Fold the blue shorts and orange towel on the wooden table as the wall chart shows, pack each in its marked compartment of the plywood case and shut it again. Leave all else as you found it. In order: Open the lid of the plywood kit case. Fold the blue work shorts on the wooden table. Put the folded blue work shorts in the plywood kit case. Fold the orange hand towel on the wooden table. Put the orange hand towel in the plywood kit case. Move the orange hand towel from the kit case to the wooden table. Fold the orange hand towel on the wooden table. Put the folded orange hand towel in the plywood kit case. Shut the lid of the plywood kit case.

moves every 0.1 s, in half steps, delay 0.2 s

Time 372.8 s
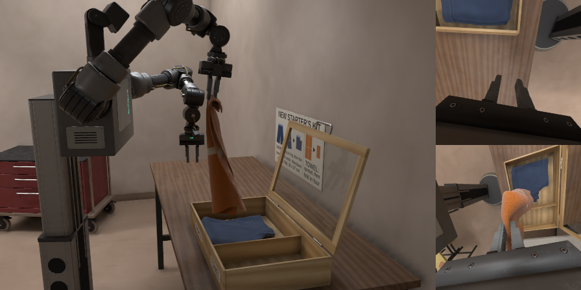C512 R493538603486599497596514523012e466463550 L470618686500600500400500495030e456525739

hold
hold
R490498486499500502500
R488500472499500504500
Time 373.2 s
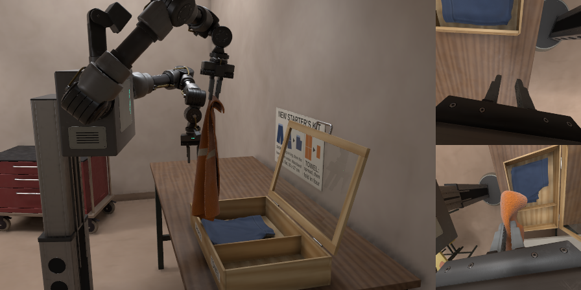C512 R494538603486599497596514523012e466463550 L471618686500600500400500495030e456525739

R481498453499500509500
R473498437498500511500e494486445
R466496430496500512500e485482441
R461494429496500512500e485484441
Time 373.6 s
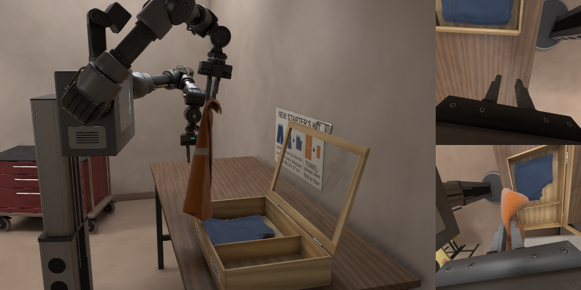C512 R491538596482598496596518523012e466463545 L471618686500600500400500495030e456525739

R463494431496500512500
R466496433496500512500
R469498432496500512500
R469498432496500512500
